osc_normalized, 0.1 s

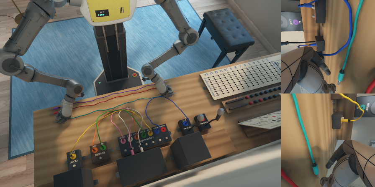R 472 -450 41, 0 -79 -61, 100 0 0, 13, tips 15 30 134, 16 72 135, 7 47 80, -11 43 71. L 479 295 42, 7 79 -61, -100 10 0, 14, tips 15 -29 134, 17 -71 136, 7 -47 80, -11 -43 71. Base. Camera 947 -97 1074, -44 16 -88, 28 96 4

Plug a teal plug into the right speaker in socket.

[0.001, -0.005, -0.051, -0.004, -0.002, -0.009, 0.75, 0.000, 0.000, 0.000, 0.000, 0.000, 0.000, 0.000, 0.000, 0.000, 0.000, 0.000, 0.000, -0.005, 0.000, -0.047, 0.000, 0.000, 0.000, 0.73, 0.000, 0.000, 0.000, 0.000, 0.000, 0.000, 0.000, 0.000, 0.000, 0.000, 0.000, 0.000, 0.000, 0.000, 0.000]
